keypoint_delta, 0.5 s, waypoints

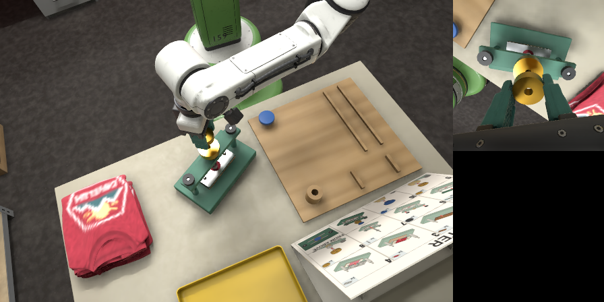R -115 638 366, 0 100 0, -27 0 -96, 40. Base. Camera 1660, -9 89 45, 99 10 0

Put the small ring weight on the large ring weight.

R500510500498499490503499509 B500500500
